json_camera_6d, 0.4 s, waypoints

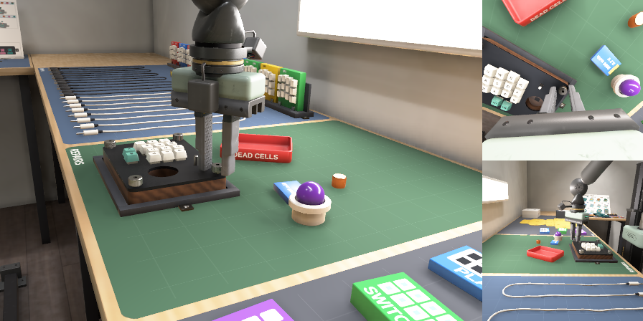R -33 3 560, -3 94 33, 89 18 -42, 24. Base. Camera 235, 3 -94 -34
{"arm": {"position": [-0.033, 0.003, 0.560], "rotation": [0.457, -0.281, 0.844, 0.889, 0.181, -0.421], "gripper": 0.024}, "base": [0.000, 0.000, 0.000]}

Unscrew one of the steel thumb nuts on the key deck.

{"arm": {"position": [-0.033, 0.003, 0.559], "rotation": [0.262, -0.312, 0.913, 0.964, 0.119, -0.236], "gripper": 0.000}, "base": [0.000, 0.000, 0.000]}
